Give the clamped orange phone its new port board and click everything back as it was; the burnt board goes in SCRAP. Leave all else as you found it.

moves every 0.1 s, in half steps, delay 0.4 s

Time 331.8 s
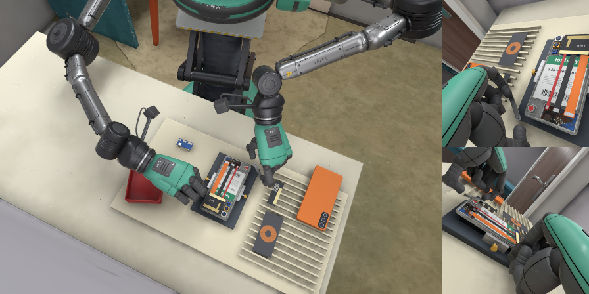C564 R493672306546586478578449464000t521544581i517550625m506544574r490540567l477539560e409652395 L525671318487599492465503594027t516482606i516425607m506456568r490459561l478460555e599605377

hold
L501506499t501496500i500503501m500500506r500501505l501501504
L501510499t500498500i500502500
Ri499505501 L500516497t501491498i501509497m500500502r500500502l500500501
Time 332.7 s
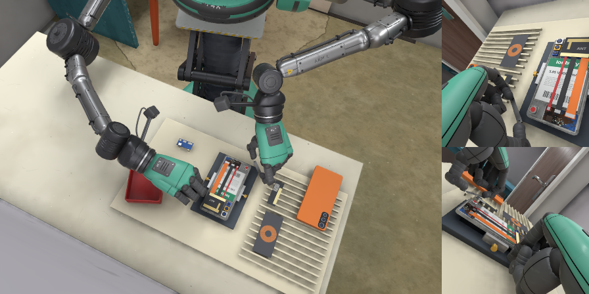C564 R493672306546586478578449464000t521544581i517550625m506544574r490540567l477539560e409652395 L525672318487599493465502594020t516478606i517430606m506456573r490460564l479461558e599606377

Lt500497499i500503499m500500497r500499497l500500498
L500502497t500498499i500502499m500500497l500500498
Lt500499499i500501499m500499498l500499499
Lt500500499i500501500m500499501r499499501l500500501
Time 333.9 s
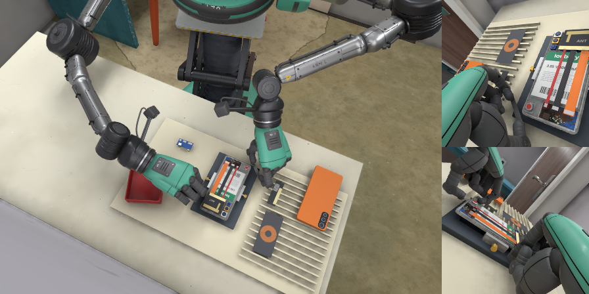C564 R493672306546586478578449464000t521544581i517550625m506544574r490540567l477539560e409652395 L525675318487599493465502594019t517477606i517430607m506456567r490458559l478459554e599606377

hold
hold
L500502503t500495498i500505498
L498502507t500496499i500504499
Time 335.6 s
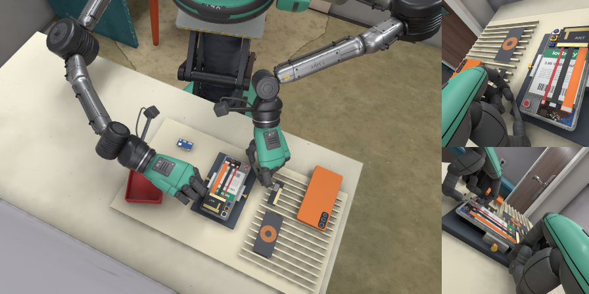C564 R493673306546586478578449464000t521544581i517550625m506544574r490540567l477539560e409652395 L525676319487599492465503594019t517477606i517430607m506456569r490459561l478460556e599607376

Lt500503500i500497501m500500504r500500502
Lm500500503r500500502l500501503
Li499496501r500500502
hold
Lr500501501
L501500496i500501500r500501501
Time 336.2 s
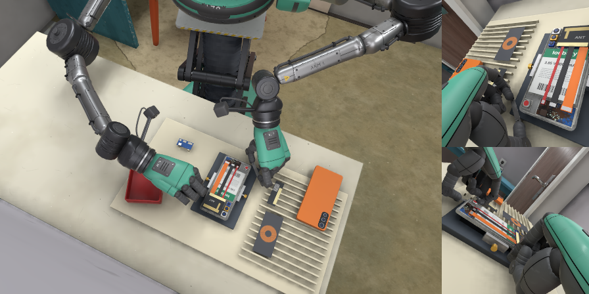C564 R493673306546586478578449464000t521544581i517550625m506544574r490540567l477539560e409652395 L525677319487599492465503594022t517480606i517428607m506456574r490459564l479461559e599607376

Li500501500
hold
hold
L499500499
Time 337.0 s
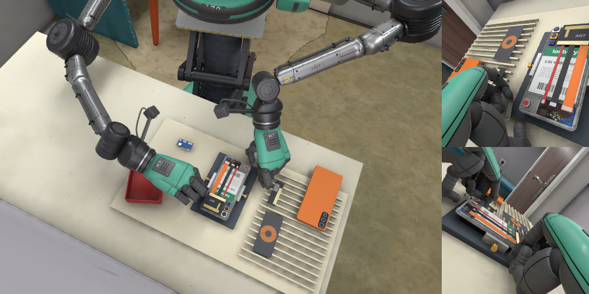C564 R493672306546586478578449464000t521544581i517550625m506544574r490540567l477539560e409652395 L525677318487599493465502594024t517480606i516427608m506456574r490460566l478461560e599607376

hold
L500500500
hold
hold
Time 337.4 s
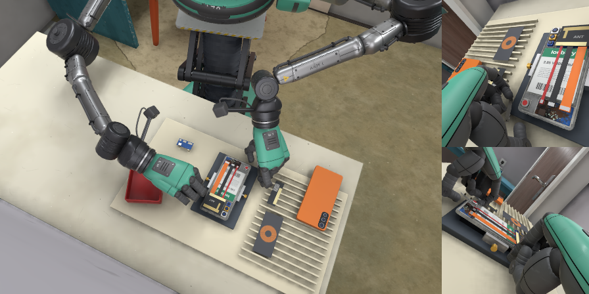C564 R493672306546586478578449464000t521544581i517550625m506544574r490540567l477539560e409652395 L524677319487599493465502594024t517480606i516427608m506456574r490460566l478461560e598607376

L500500497
hold
Lt499504501i500496500
hold
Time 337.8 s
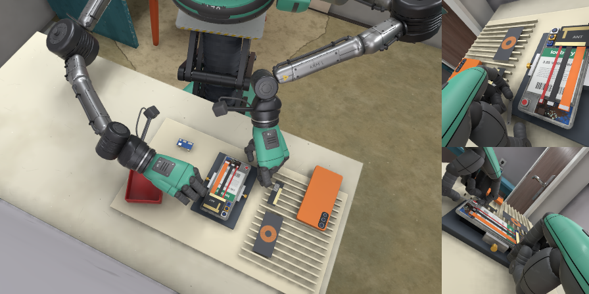C564 R493672306546586478578449464000t521544581i517550625m506544574r490540567l477539560e409652395 L524676319487599493465502594024t517480606i516427608m506456574r490460566l478461560e598607376

hold
hold
L501500499500502500500
L504496499500506500500
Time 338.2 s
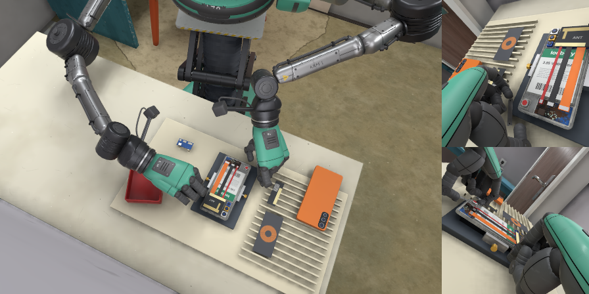C564 R493672306546586478578449464000t521544581i517550625m506544574r490540567l477539560e409652395 L524676319487599493465502594028t516483607i516424608m506456574r490460566l478461560e598607376

L509494497500514500500
L516498496500524500500
L520500495500532500500e536510529
L521500496501534501500e542510534
L521500496501534501500e539510534
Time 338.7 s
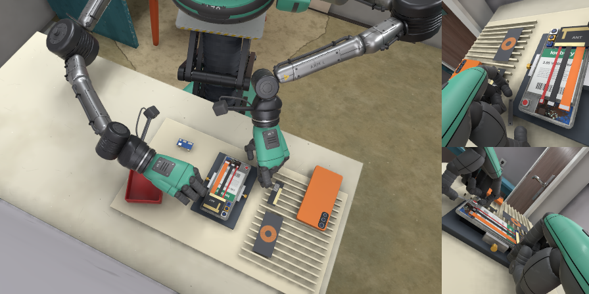C564 R493672306546586478578449464000t521544581i517550625m506544574r490540567l477539560e409652395 L524676319487599493468503595029t516484607i516423608m506456574r490460566l478461560e600607377

L517502497500530500500e534516529
L513502496500522500500e525518520
L507502499
L503500497
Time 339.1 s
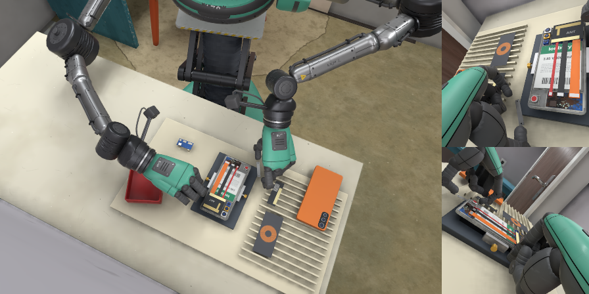C564 R493672306546586478578449464000t521544581i517550625m506544574r490540567l477539560e409652395 L528675319486599496489502599029t516484607i516423608m506456574r490460566l478461560e608609384

L500502497500500500500
L500502497
Lt501494499i500505500
L501504499t501488499i501510500
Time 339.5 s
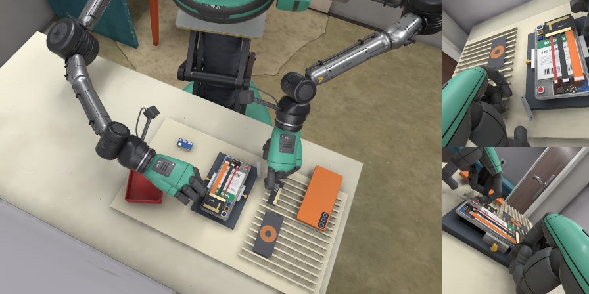C564 R493672306546586478578449464000t521544581i517550625m506544574r490540567l477539560e409652395 L530675319485599498502502600029t516484607i516423608m506456574r490460566l478461560e611612386

Lt500496499i500502499
L500506497t500493498i501506497m500500498r500500498l501499498
L499506499t500503500i500504500m500500501r500500501l501500500
L499506499t500501500i500504501m500500501r500500501
L499506499t500499501i500502502r500500501l500500501
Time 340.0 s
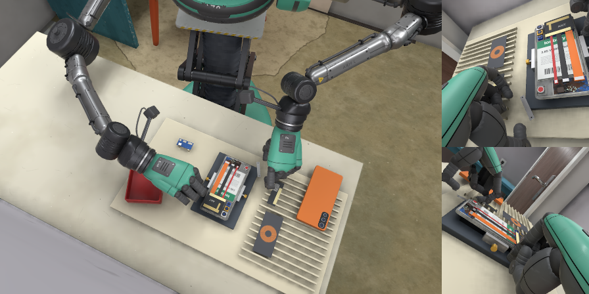C564 R493672306546586478578449464000t521544581i517550625m506544574r490540567l477539560e409652395 L530676319485599498502503600018t517476606i517430608m506456574r490460566l478461560e611612386

hold
L500504497t501496500
Lt501493498i501508497m500500498r500500498l500500499
Lt501500500i500501500m499500500r500500499l501500500
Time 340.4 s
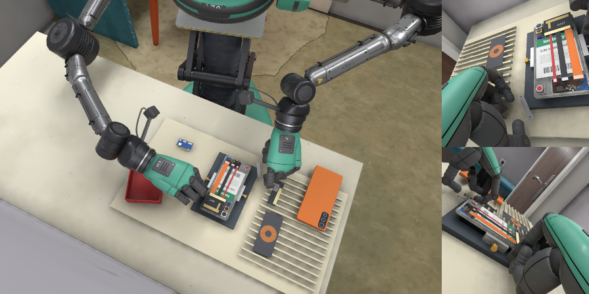C564 R493672306546586478578449464000t521544581i517550625m506544574r490540567l477539560e409652395 L530676319485599498502502600017t517476606i517433607m506456574r490460566l479461560e611612386

Lt500500501r500500501l501500500
Lt500502501m500500501r500500501
hold
L497502500500498500500i500499500
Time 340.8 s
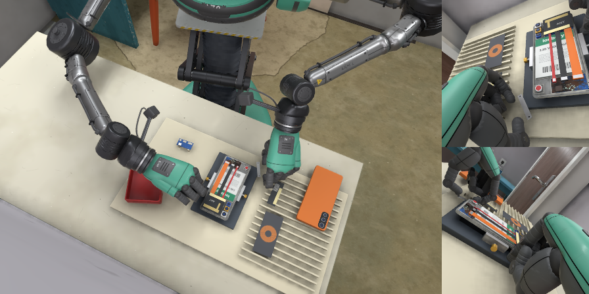C564 R493672306546586478578449464000t521544581i517550625m506544574r490540567l477539560e409652395 L530677319485599498502502600008t517470605i518438607m506456573r490460565l479461559e611612386

L494502500500494500500
L493502498500486500500
L494500497500480500500
L496500499500478500500
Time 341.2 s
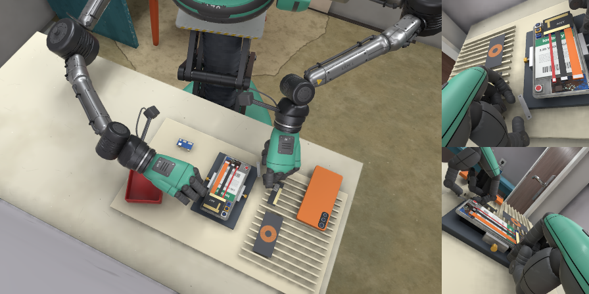C564 R493672306546586478578449464000t521544581i517550625m506544574r490540567l477539560e409652395 L530677319485599498502503600011t517472606i517435608m506456574r490460566l479461560e610612386

L494500500500478500500
Ri499506501 L494502500500476500500
L496502499500478500500
L497502500500480500500
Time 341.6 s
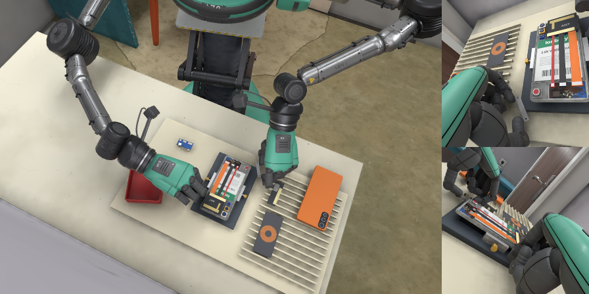C564 R493672306546586478578449464000t521544581i517550625m506544574r490540567l477539560e409652395 L529677319486599496489503599012t517472606i518434608m506456574r490460566l479461560e608611383

L500502500500484500500e482488490
L503500500
L506498500
L506492500503500500500
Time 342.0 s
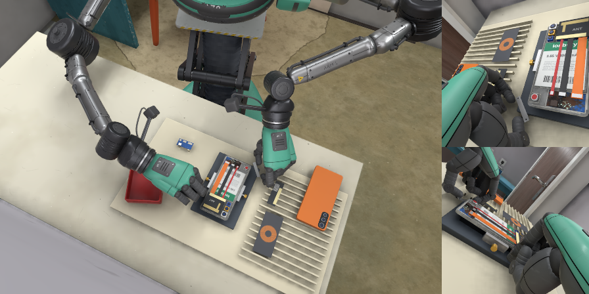C564 R493672306546586478578449464000t521544581i517550625m506544574r490540567l477539560e409652395 L528677319486599493474503597012t517472606i518434608m506456574r490460566l479461560e604610380

L504488499
L499480496
L493476496
L487474496
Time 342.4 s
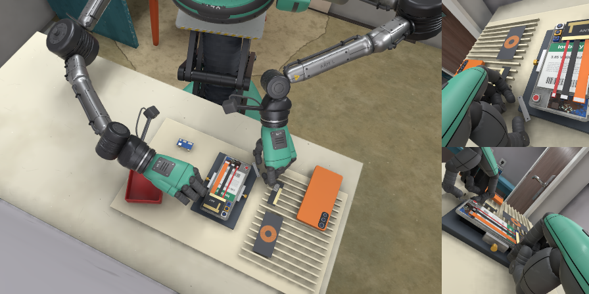C564 R493672306546586478578449464000t521544581i517550625m506544574r490540567l477539560e409652395 L528676319486599493470503595012t517472606i518434608m506456574r490460566l479461560e604609380

L487478496
L492488494
hold
hold
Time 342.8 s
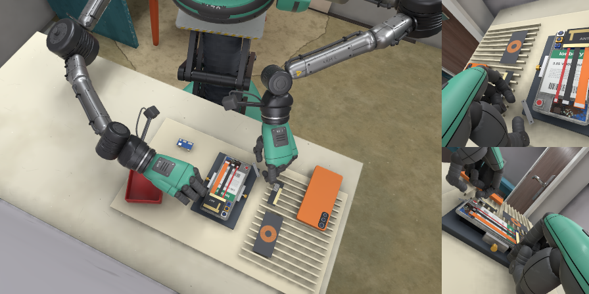C564 R493672306546586478578449464000t521544581i517550625m506544574r490540567l477539560e409652395 L527672319487599494470502595012t517472606i518434608m506456574r490460566l479461560e603607380

L501502499
hold
hold
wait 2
L496488499t500496500i500505500
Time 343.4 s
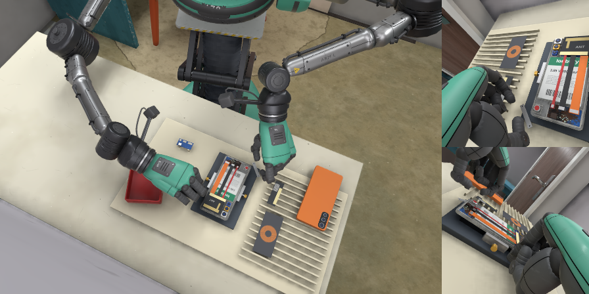C564 R493672306546586478578449464000t521544581i517550625m506544574r490540567l477539560e409652395 L526670319487599494470502596012t517472606i518434608m506456574r490460566l479461560e602607379

L492478500500496500500t500497499i500503499
L487480501499480499500t501490496i502509495m500500498r500500498l500500498
L484490504497462497500t500497500i500502500m500500501r500499500l499500500
L477498505497444497500t501497499i501505499m500500499r500500499l500500499e427476459
L472500505496432499500t499504502i499498502m500500501r500500501l500500501e406474455
L469500508497428497500t500500499i500502500e399482456
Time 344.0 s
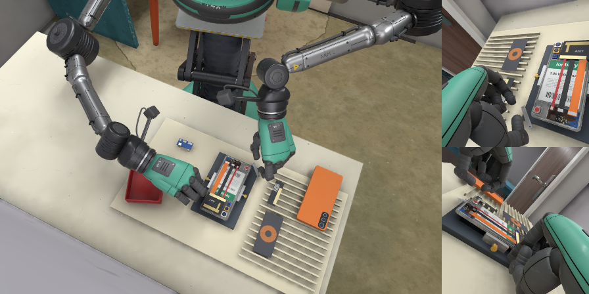C564 R493672306546586478578449464000t521544581i517550625m506544574r490540567l477539560e409652395 L525667319487599492465503594004t518467605i518439606m506456574r490460566l479461559e600605378

L469502508496428496500t499501501i499498501e400496461
L474502505497436497500e411504469
L480506503497448497500t500501501e430506479
L486510503499468499500
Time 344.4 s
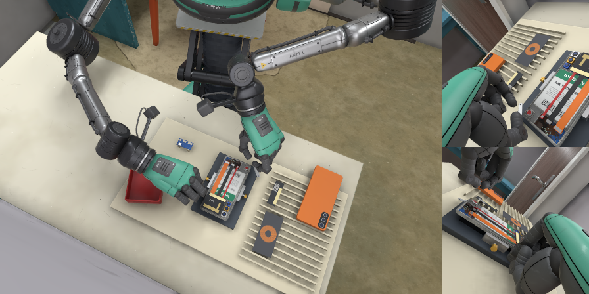C564 R493673306546586478578449464000t521544581i517550625m506544574r490540567l477539560e409652395 L520666320494599486428505569003t518466605i518441607m506457574r490460566l479461559e583601370

L489518503499486499500
L492512500500496500500
hold
L500502497
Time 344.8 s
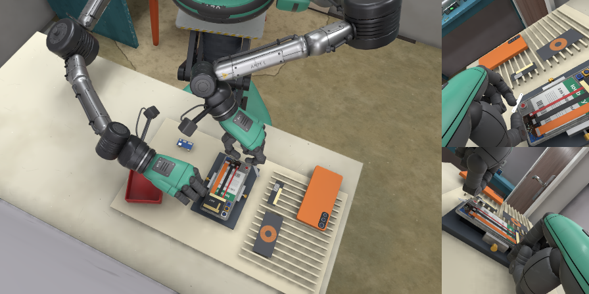C564 R493673306546586478578449464000t521544581i517550625m506544574r490540567l477539560e409652395 L515667322502598482408508538003t517466606i518440607m506457574r490460566l479461560e569602365

hold
Ri499505501
L501510499
L501518499501502501500
L501520499
L500516497
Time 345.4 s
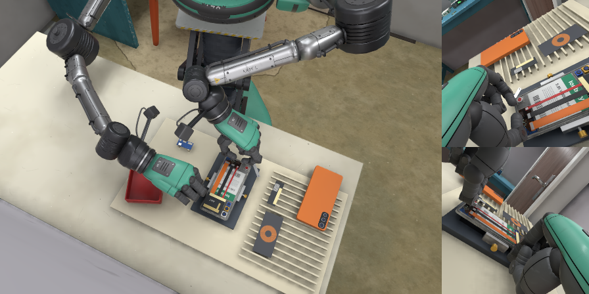C564 R493673306546586478578449464000t521544581i517550625m506544574r490540567l477539560e409652395 L514669322502598482407508536003t518466606i518440607m506457574r490460566l479461560e567603364

hold
hold
L501502499
Lt500501501
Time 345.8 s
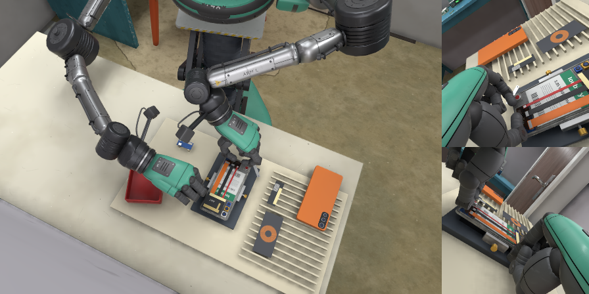C564 R493672306546586478578449464000t521544581i517550625m506544574r490540567l477539560e409652395 L514671322501598483407508537003t518466606i518440607m506457574r490460566l479461560e567604364

Lt500498501i500502501
Lt500496501i501504501
L500504497i501505500
Lt499497500i500506500
Lt499503500i500505500
Lt500500498i500503498
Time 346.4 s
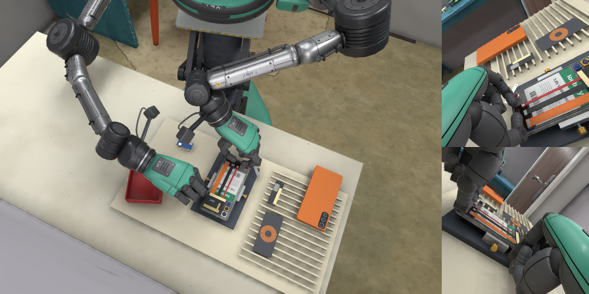C564 R493672306546586478578449464000t521544581i517550625m506544574r490540567l477539560e409652395 L514672322501599483407508537001t518465606i518441608m506457574r490460566l479461560e567604364

Lt501493496i502507495m500500498r500500498l500500498
Lt501487493i502511492m500500497r500500497l501500497
Lt502486492i503512491m500500497r500500497
Lt501485492i502514491m500500497r500500497l501499497
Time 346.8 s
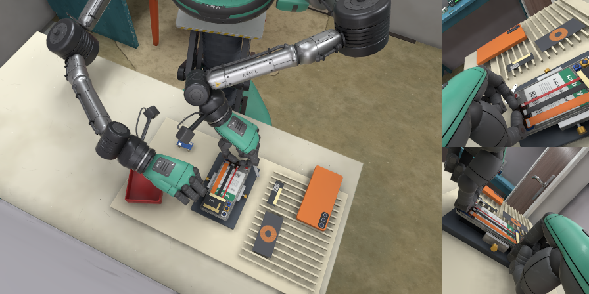C564 R493672306546586478578449464000t521544581i517550625m506544574r490540567l477539560e409652395 L514672322501598483407508537000t518465607i519446609m506457574r490460566l479461560e567604364

Lm500500497r500500497
L501500499504500499500m500500497r500500497l500500498
L501498499506500497500m500500497r500500497l500500498
L500496497507500496500e490490501
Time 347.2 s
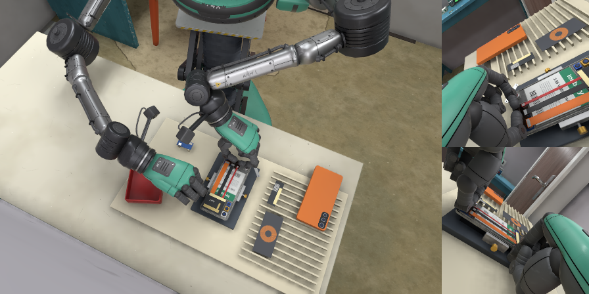C564 R493673306546586478578449464000t521544581i517550625m506544574r490540567l477539560e409652395 L514672322501598483407508537000t518464606i519445608m506457571r490460563l479461557e567604363

L500494497509500494500m500500497r500499497l500499498e486486503
L499494496510500496500t502489494i502511493m500500497l500499498e486482505
L499494496509500497500t501493497i501507496m500500497
L499496496507500496500m500499498r499499499l500499499
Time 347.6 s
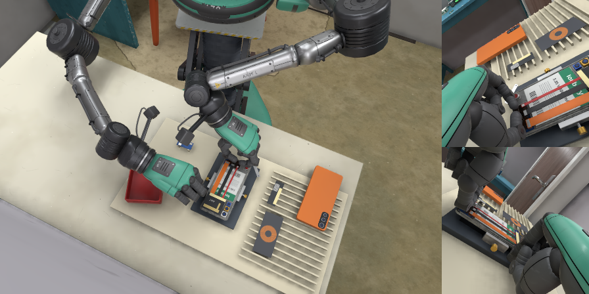C564 R493672306546586478578449464000t521544581i517550625m506544574r490540567l477539560e409652395 L514672322503599486408508537000t517464606i519445609m507456567r490460559l479460553e566604363

L499496496507500496500
L500498497506500497500t502493496m500499499r500499499
L500498497504500499500
hold
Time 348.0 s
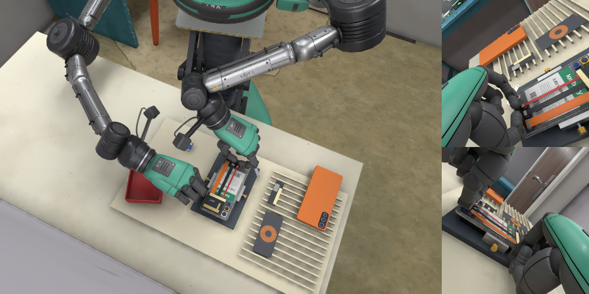C564 R493672306546586478578449464000t521544581i517550625m506544574r490540567l477539560e409652395 L514670322505600491408508538000t517464607i519446609m507456564r490459557l478459552e564601364

L501500499
hold
hold
hold
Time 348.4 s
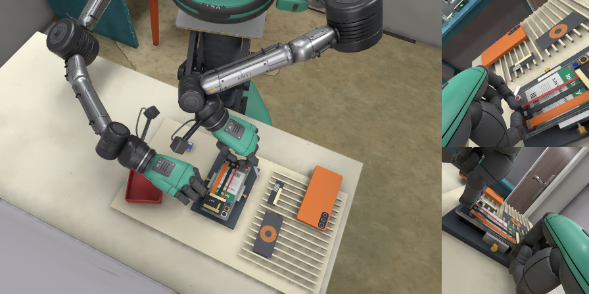C564 R493672306546586478578449464000t521544581i517550625m506544574r490540567l477539560e409652395 L514670322507600495408508538000t517464607i519446609m507455562r490458556l478458551e563602364

L501502499501500501500
L504502501503500503500
L506500506504500504500
L506500506
L504500507
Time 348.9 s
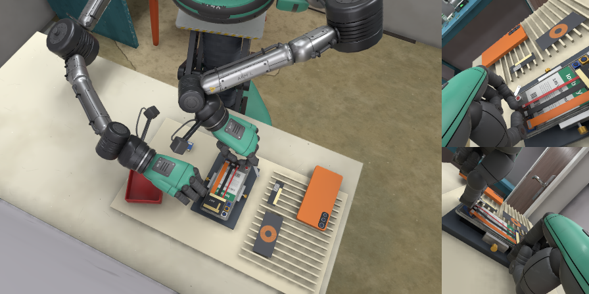C564 R493672306546586478578449464000t521544581i517550625m506544574r490540567l477539560e409652395 L514670322507600495408508538000t518464607i519446609m507455562r490458556l478458551e563602364

L504502507
L504502504
L504502501501500501500
hold
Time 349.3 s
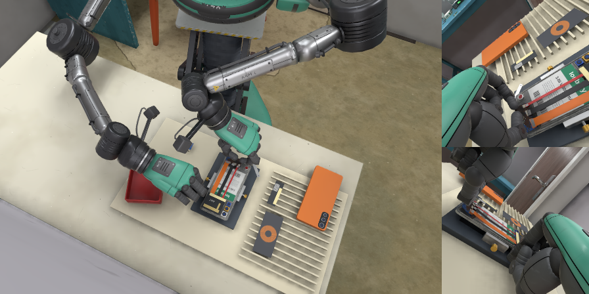C564 R493672306546586478578449464000t521544581i517550625m506544574r490540567l477539560e409652395 L515670323505600497408505538000t518465607i519446608m507455562r490458556l478458551e565601364

hold
hold
R500498500i499506501
R494480503
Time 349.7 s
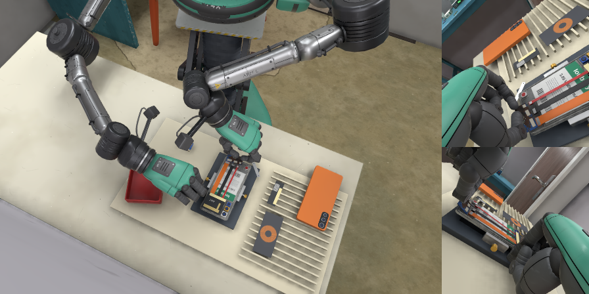C564 R493672306546586478578449464000t521544581i517550625m506544574r490540567l477539560e409652395 L516670325504600497408505538000t518465607i519446608m507455562r490458556l478458551e566601364

R481462510501500501500
R463450519503500503500i500500499
R439454535504500507500i500498499e450464526
R419460546506500511500i500498499 L499496501e494492503
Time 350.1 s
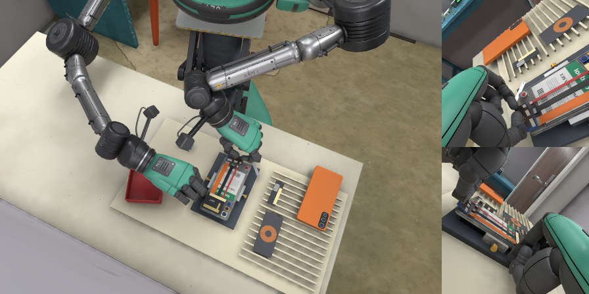C564 R492671306546586479578449464000t521544581i517551625m506544574r490540567l477539560e409651395 L516670324504600498408505538000t518465607i519446608m507455562r490458556l478458551e566602364

R402464554507500516500i500501501 L499480501e496474510
R393464559510500516500i500502501 L496466499500502500500e489462514
R389460564510500516500 L482462496499514501500
R389462564510500516500 L468474493500532503500
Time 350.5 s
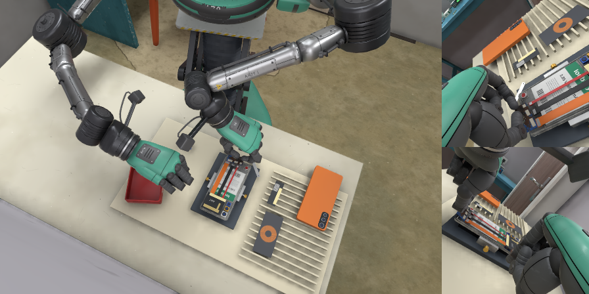C564 R481662312541589480581454463000t521544580i517546624m506544574r490540567l477539560e399645400 L516670324504600498408505538000t518465607i519446608m507455562r490458556l478458551e566601365

R389466564510500516500i500499500 L446488485501554504500
R392466561510498516500 L430496479501570504500
R402468554508498514500e470470552 L417500478500582506500t500492496i502507495r499499500
R417472547507500513500 L411500475500588508500t500491495i502509494
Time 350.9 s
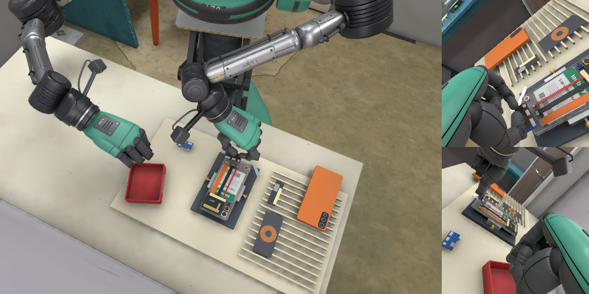C564 R458655325531594485585466460000t521544581i517549625m506544574r490540567l477539560e387639413 L512663323503600497412504548000t518465607i519446608m507455562r490458556l478458551e564595367

R439478535507500510500 L410498473500590508500t500489494i502510493
R459486524504498507500 L410498473501590507500t501488493i502511492
R477492511 L408500472503590506500t502486492i502512491e494526489
R493498504501500501500 L410502471506590506500t502485491i502513490e487530487
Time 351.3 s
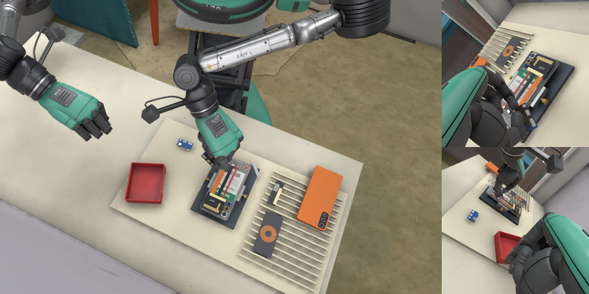C564 R437649336521597489588476458000t521544580i518547624m506544574r490540567l477539560e380633424 L496663319498600498450501587000t518464607i519446608m507455562r490457556l478458551e564596366

L408500472506588506500i503513491e476540484
L413500473506586506500t501484490e471548484
L428500478503576506500e466548485
L446506482503562506500e470546490
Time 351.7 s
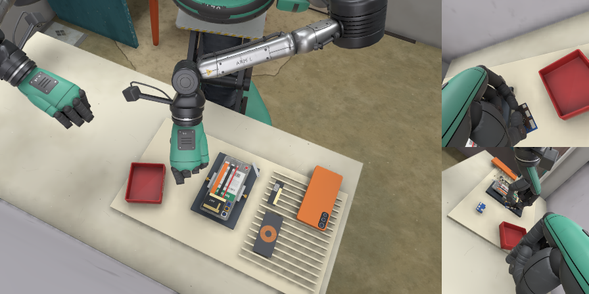C564 R431647339518598491589480458000t521544580i518547624m506544574r490540567l477539560e379632426 L477663313496600503512497599000t518465607i519446607m507455562r490457556l478458551e562601364

L463516488501538504500
L477526494
L487520498
Lt501488493i502509495r500499499
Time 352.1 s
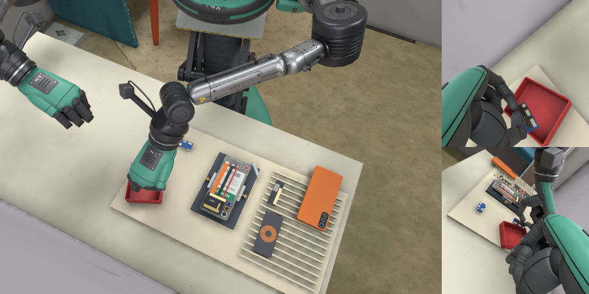C564 R431647339518598491589480458000t521544580i518547624m506544574r490540567l477539560e379632426 L462663308497600509561495579000t518465607i519446607m507455562r490457556l478458551e555610361

L500500500t500492495i501505497
hold
hold
Li501506497
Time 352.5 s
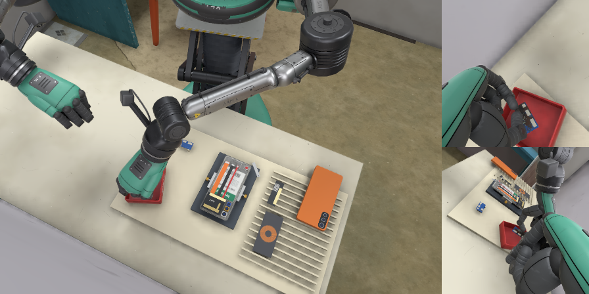C564 R431647339518598491589480458000t521544580i518547624m506544574r490540567l477539560e379632426 L459667307497600509566495575000t518465607i519446607m507455562r490457556l478458551e552614360

hold
L500498503
L500498503500502500500
hold
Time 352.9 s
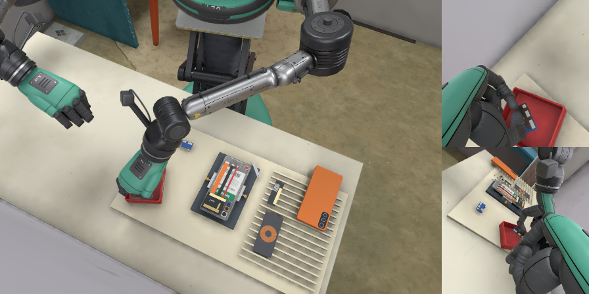C564 R431647339518598491589480458000t521544580i518547624m506544574r490540567l477539560e379632426 L459667307496600509566496575000t517465607i519446608m507455562r490457556l478458551e552614360

hold
L501514501
L503528500501502501500
L503538500
